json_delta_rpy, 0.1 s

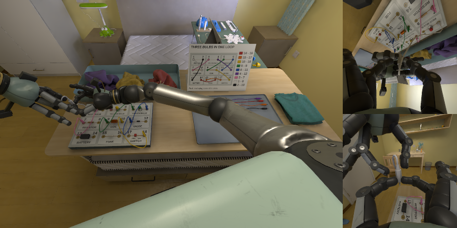R 560 235 287, 7 100 1, 100 -7 -1, 5, tips 0 -13 129, 23 82 143, 0 9 130, -23 92 138. L 551 247 316, 22 -46 -86, 90 43 0, 27, tips 0 23 145, 23 -102 130, 0 -22 147, -23 -102 129. Base. Head -19 54. Camera 124 -21 684, 55 -19 -81, -32 -95 0

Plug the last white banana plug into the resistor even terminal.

{"right": {"grip": 0.00}, "left": {"position": {"x": 0.1, "y": -0.8, "z": 0.1}}}
